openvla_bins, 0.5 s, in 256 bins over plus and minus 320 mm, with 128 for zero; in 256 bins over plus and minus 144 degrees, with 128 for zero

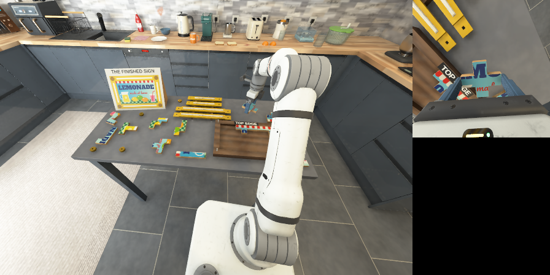R 259 -180 807, 0 63 78, 60 -62 50, 88. Base. Head 9 50. Camera 594, 0 -64 -77

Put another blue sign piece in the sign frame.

104 166 97 128 155 161 181 128 128 128 128 128
